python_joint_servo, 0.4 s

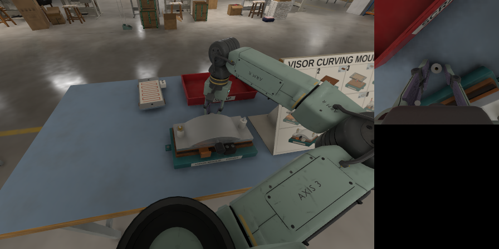R joints 80 105 -80 106 -73 95 -114, 651 -197 871, 0 0 -100, -61 -79 0, 34. Torso joints 558. Base. Head -10 48. Camera 234 -14 1286, 66 -12 -74, -17 -98 0
arm.servo_j([1.402, 1.834, -1.399, 1.853, -1.267, 1.653, -1.993])
arm.gripper.move(0.034)
torso.move(0.558)
base.move(0.000, 0.000, 0.000)
head.move(-0.174, 0.836)

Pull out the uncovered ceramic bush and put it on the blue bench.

arm.servo_j([1.408, 1.891, -1.323, 1.804, -1.196, 1.721, -2.006])
arm.gripper.move(0.037)
